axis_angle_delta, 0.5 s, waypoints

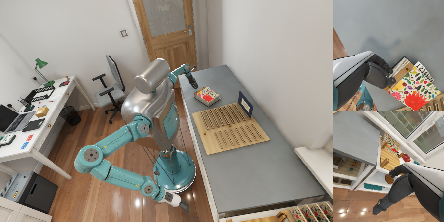R 323 -467 163, 0 0 -100, 100 0 0, 96, tips 15 -12 123, 21 106 124, 4 106 125. L 143 622 86, 74 -52 -42, 32 -28 91, 13, tips 15 -33 124, 21 -61 126, 5 -61 126. Base. Camera 549 -661 1076, -40 61 -68, 91 37 -20

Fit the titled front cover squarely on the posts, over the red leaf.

left position: -0.9 0.7 0.9; gripper: 1.3; thumb: 0.0 0.0 0.0; index: 0.0 0.0 0.0; middle: 0.0 0.0 0.0
base: 0.0 0.0 0.0
